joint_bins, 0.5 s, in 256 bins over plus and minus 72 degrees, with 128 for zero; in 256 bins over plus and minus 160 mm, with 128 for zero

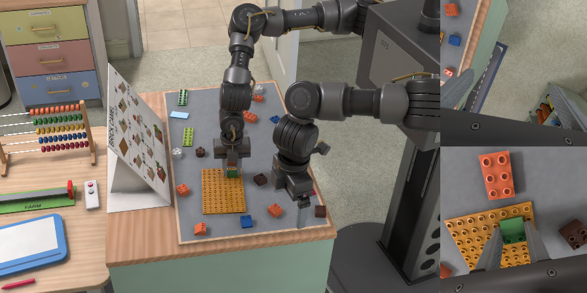R joints 95 12 -122 84 -59 8 90, 559 -139 836, 0 0 -100, -96 29 0, 31. L joints 127 26 -127 89 -72 33 148, 571 272 1094, 0 0 -100, 0 100 0, 110. Torso joints 732. Base. Camera 1001 1051 2035, -24 -72 -65, -94 34 -2

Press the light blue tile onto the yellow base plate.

131 129 129 131 126 129 128 96 128 128 128 128 128 128 128 255 128 128 128 128
